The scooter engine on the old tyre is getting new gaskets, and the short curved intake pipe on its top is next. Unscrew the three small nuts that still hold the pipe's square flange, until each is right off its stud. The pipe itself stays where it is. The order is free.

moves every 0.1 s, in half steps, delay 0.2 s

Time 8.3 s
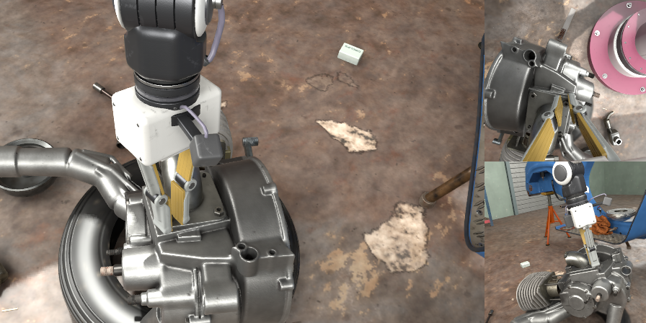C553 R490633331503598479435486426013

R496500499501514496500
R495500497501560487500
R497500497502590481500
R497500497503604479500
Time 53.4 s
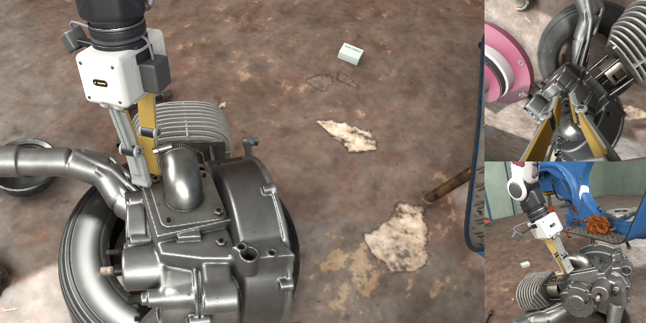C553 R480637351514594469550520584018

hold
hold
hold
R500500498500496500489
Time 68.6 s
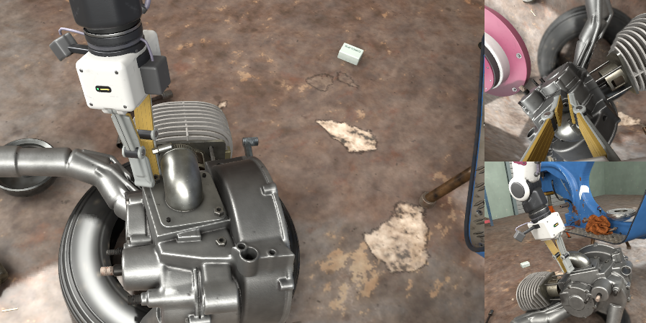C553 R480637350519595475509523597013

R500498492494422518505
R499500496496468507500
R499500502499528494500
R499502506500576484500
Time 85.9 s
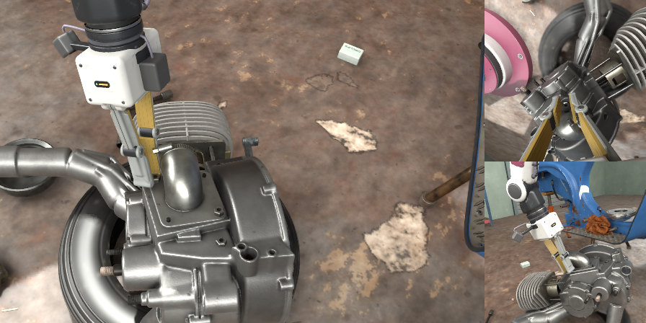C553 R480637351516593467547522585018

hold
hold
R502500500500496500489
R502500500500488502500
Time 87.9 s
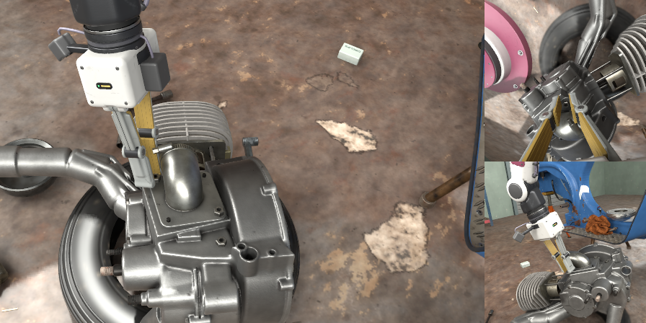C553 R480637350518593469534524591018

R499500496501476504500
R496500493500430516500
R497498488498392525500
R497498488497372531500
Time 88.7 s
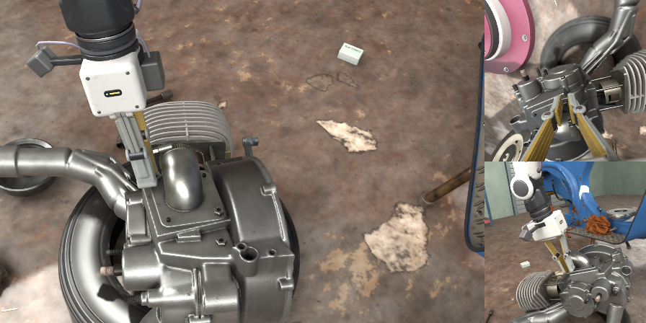C553 R479636349520596479475526593013

R500502502499518496500
R499502506501570485500
R498502511502610475500
R499502513505630470500
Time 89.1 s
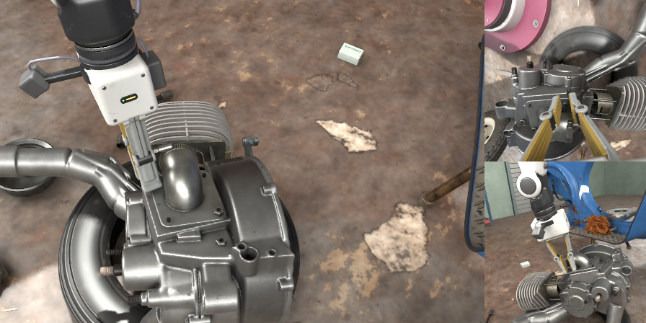C553 R480637349520596480469526591018

R501502512503630470500
R503502512504620472489
R502502508502584481500
R501502504502542489500
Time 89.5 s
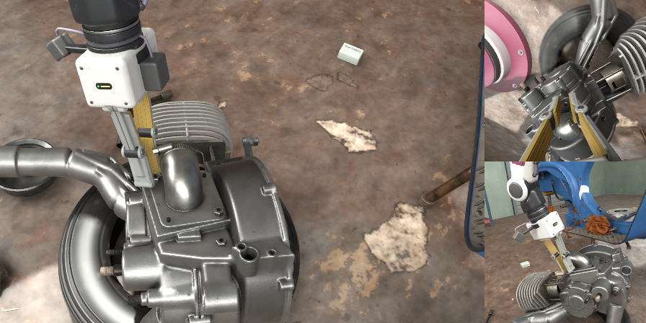C553 R480637350518594469532524592014

R498500499500484502500
R497500495499434515500
R496498491498394525500
R497498488497370531500
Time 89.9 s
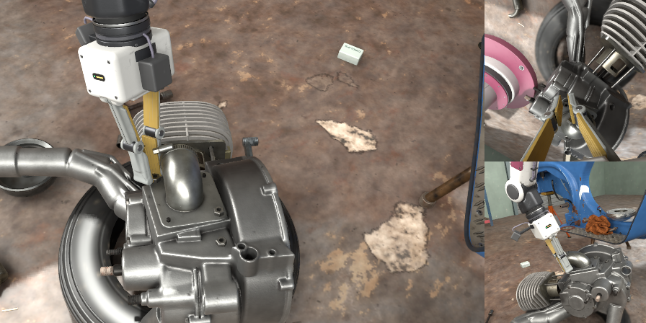C553 R480637351517593467547522585013

R499496486495366532500
R499498488495374530510
R500498492495408522505
R499500496497450513500
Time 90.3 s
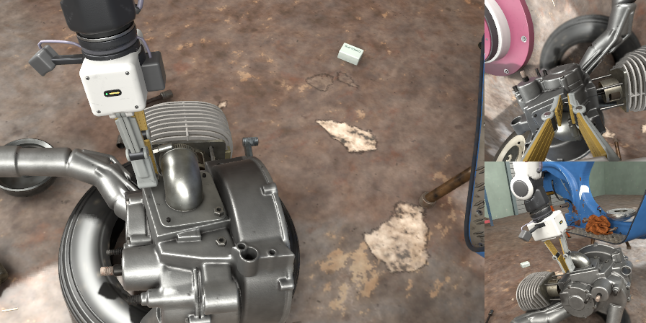C553 R480636349520596479477525594013

R498500500500510498500
R497502507503562487500
R498502509503604477500
R501502512503628470500
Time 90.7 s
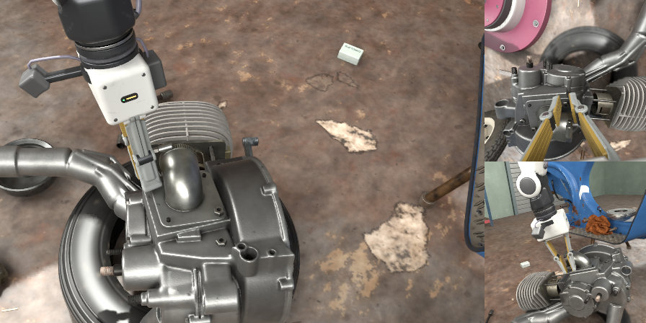C553 R480636349520596480468525591018

R501504512503632470500
R503502512503624470500
R502502508501592479500
R501500504501552487500
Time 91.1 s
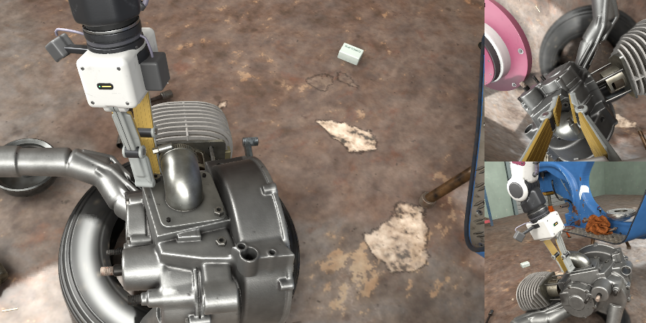C553 R480637351517593469539523589018

hold
hold
hold
R500500500500496500489
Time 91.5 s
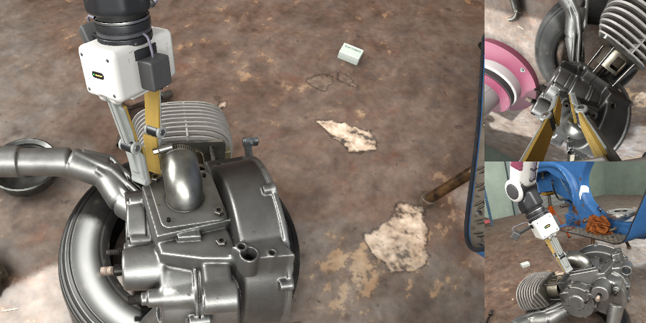C553 R480637351514593465559520578018

R500500500499488502500
R499500496498460509500
R499500494498428517500
R498498490498394525500
R497496488497374530500
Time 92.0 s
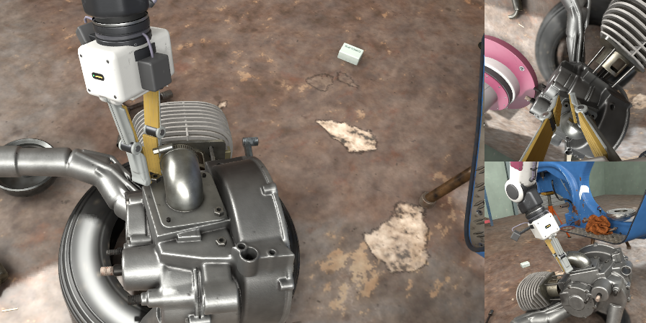C553 R480637351516593466550522584014

R499496488497370531500
R501496487497378530505
R500498492497414521500
R499498496496458511500
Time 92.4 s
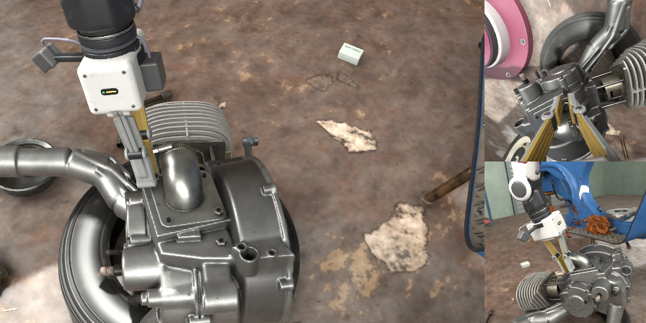C553 R479637349520595476492526596013

R499500502499518496500
R499502506501570485500
R500502510502610475500
R499502513503630470500
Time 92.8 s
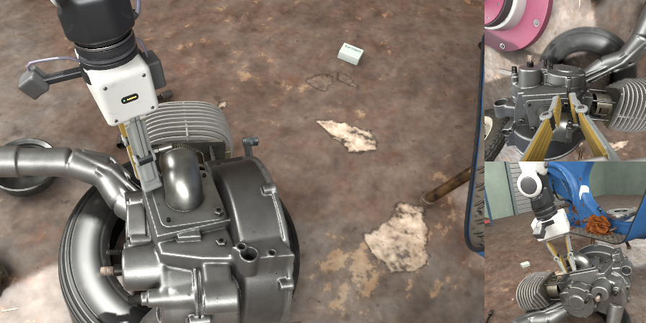C553 R480636348520596481462525589018

R501502512503632469500
R500504510503622470489
R502502508501584479500
R501502504502542489500
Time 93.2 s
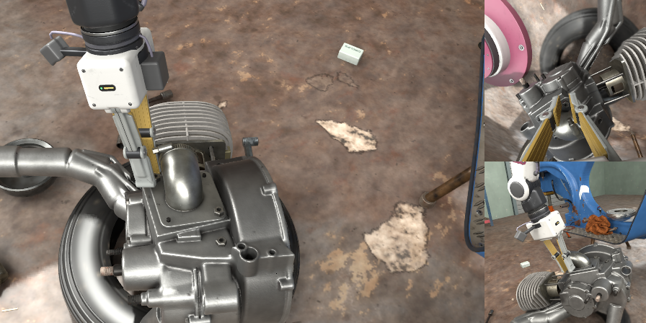C553 R480637350518594469532524592018

R500500498501484504500
R497498495499438513500
R498498490499398521500
R497498486498374525500
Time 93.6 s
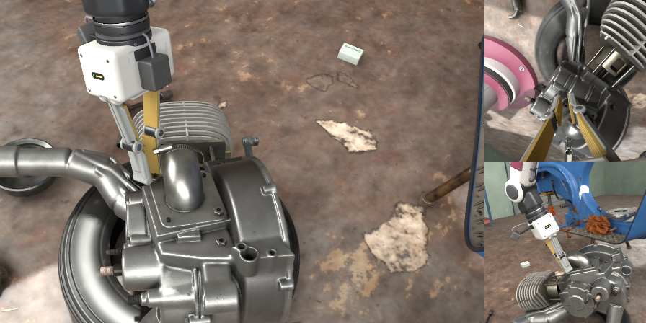C553 R480637351515593466556521580013

R499496486499368529500
R501496487498374527500
R502498491497404521500
R501498496499442513500
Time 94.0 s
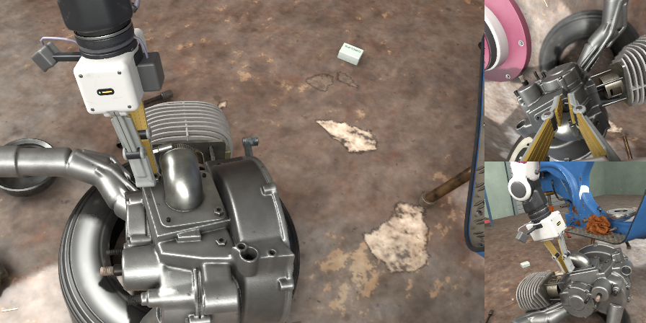C553 R479636349522595479487524596013

hold
R500500500
hold
hold
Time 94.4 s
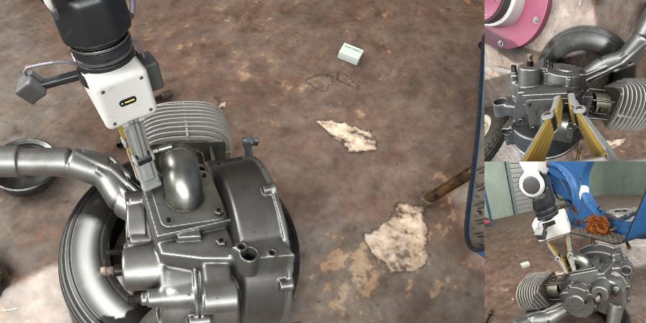C553 R480636348521597485454523585013

R500500500500504500510
R499500502501514498505
R499502504502546491500
R498502509502582483500
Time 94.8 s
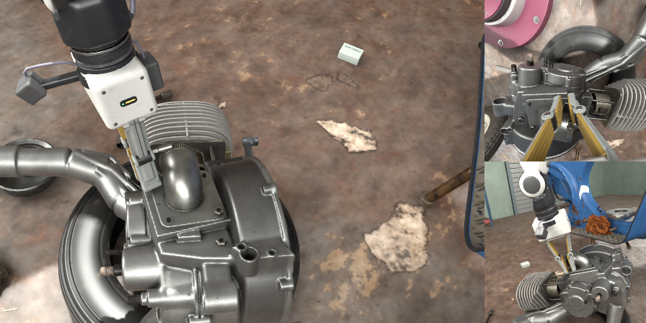C553 R479636348521597485455524586014

R500504510503614477500
R499502515502630473500
R501502512502630473500
R503502512501616477489
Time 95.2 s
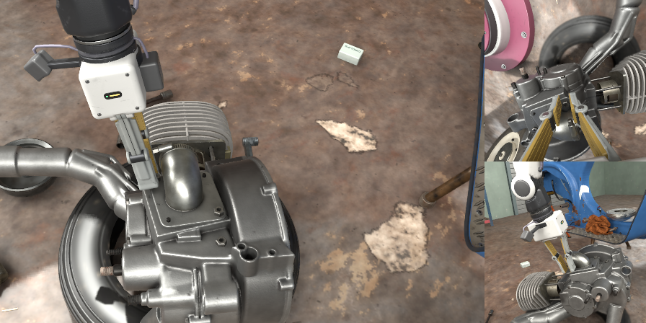C553 R480637350521594474508524597018

R502502508501576485500
R501502504501532494500
R498500499501476504500
R496500493501432514500
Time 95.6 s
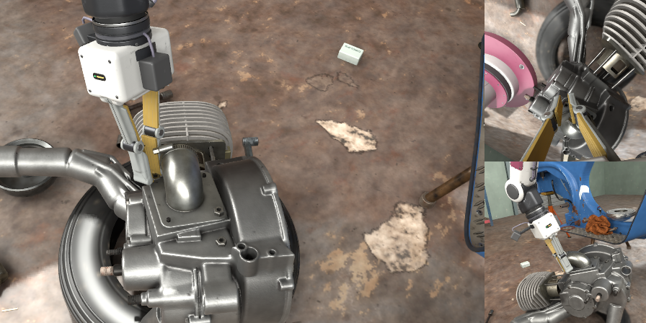C553 R480637351515593465557521580013

R496498491499396523500
R497496488498374527500
R499494488496368528500
R499492488498374527500
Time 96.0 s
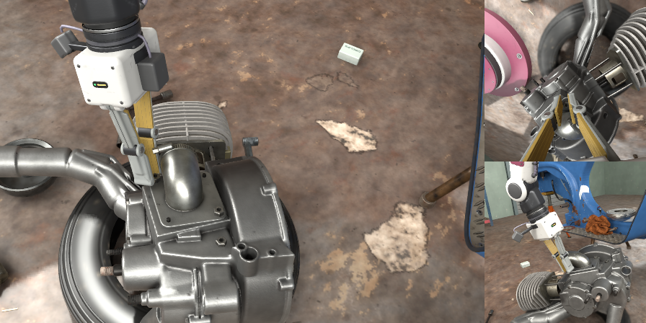C553 R479637350520594473514524596013

R500492492497406521500
R499492496499444513500
hold
R498494500
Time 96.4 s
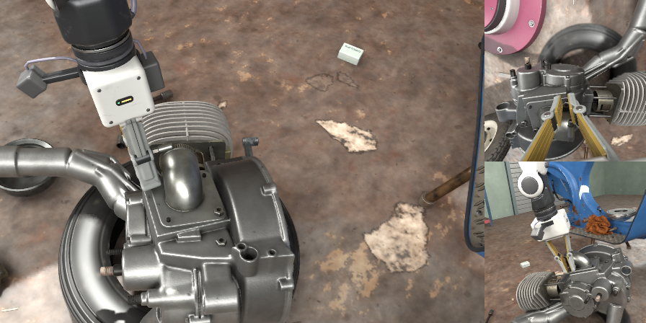C553 R480636348521597485456523587013

hold
hold
R498498500500504500510
R498500500500512498505
R497502505500544490500
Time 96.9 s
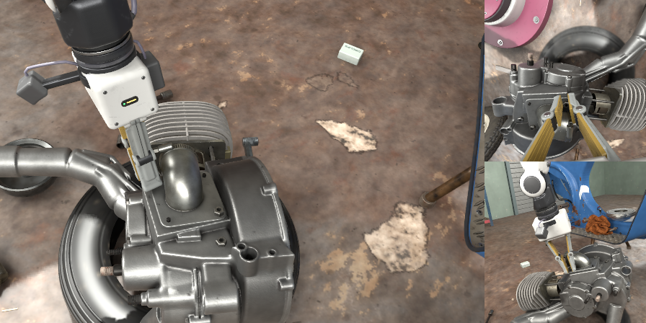C553 R480636348521597485454523586013

R498502509502582483500
R499504513502616475500
R501504514504632472500
R501504512502630473500
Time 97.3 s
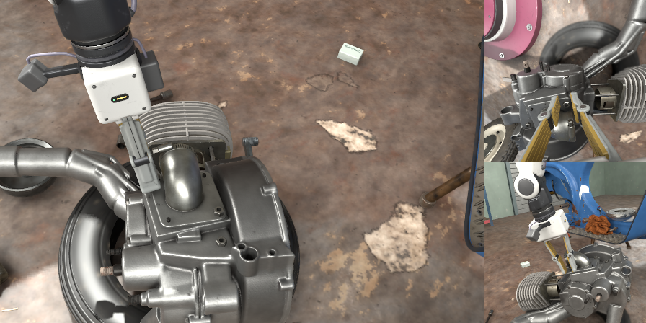C553 R480636349522595478489525596018

R500502510503616477489
R501500506501576485500
R499500504501532494500
R498500499501474506500
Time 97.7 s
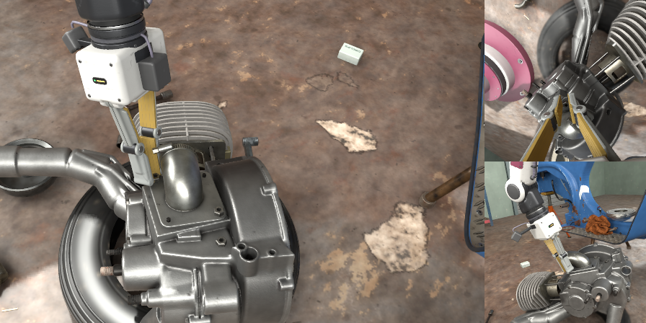C553 R480637351515593466554521582013

R495498495499430515500
R494496491499392523500
R495494489498370527500
R497492488499366529500
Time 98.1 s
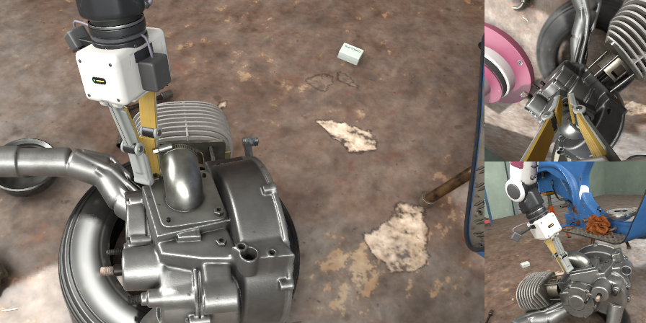C553 R480637350519593470531523592013

R499490488496374528500
R500490492496410519500
R499492496496448511500
hold
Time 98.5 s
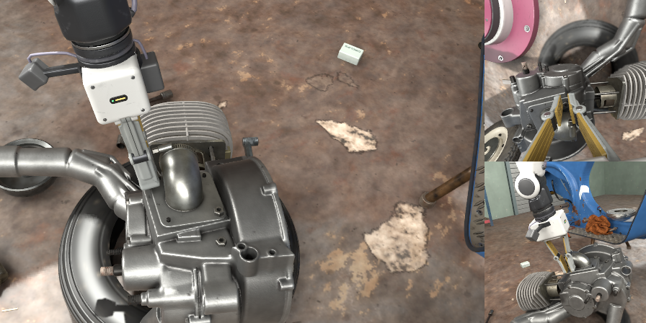C553 R480636348521596484462523589013

hold
hold
hold
R498496500500504500510
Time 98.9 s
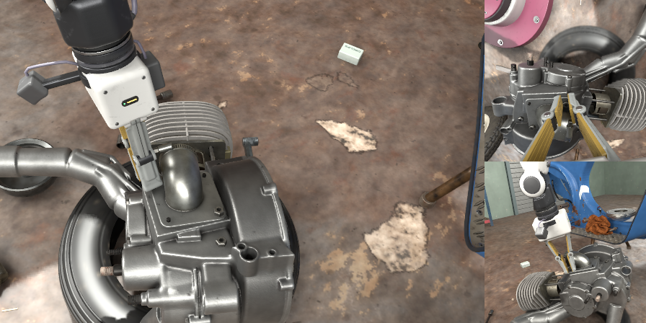C553 R480636348521597485453523585013

R496498501501514498505
R497500505502546491500
R496502507502582483500
R498502511500616475500
